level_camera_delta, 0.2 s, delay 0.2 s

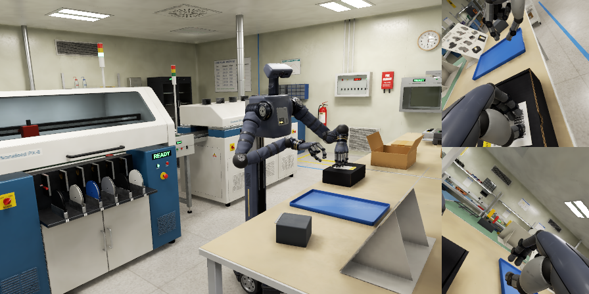R 543 414 1737, 46 73 -50, 52 -68 -52, 16, tips 15 31 124, 24 62 125, 6 62 125, -10 40 66, -22 39 60. L 683 489 1874, 0 100 -1, 39 1 92, 13, tips 15 -33 125, 21 -61 126, 4 -60 126, -12 -61 121, -28 -63 109. Base. Camera 1428, -1 19 98, 100 3 0

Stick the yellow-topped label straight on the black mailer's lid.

R500500500500500500501i500500500m500499500r500500500l500500500 L500500499500500500502t500501500i501500500m500499501l500500500 B500500500
